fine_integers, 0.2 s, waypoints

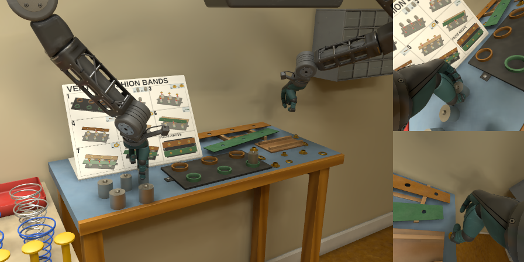R 357 -315 111, 0 -1 -100, 98 -21 1, 21, tips 16 22 106, 17 72 107, 6 43 74, -10 40 66. L 141 309 34, -1 -1 -100, -98 21 0, 25, tips 15 -26 124, 24 -66 125, 6 -65 125, -10 -40 64. Base. Camera -888 511 500, 89 -32 -31, -34 -94 0
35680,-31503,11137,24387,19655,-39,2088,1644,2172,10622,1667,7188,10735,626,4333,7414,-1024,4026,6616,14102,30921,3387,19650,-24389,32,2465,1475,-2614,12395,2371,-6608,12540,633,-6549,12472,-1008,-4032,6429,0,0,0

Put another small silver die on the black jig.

35699,-31462,11147,24387,19656,-38,2112,1641,2174,10664,1653,7190,10728,628,4334,7425,-1024,4026,6626,14158,30926,3841,19652,-24388,37,965,1787,-5222,11555,2191,-5174,12147,620,-5598,12053,-1008,-4030,6145,-1,4,-3
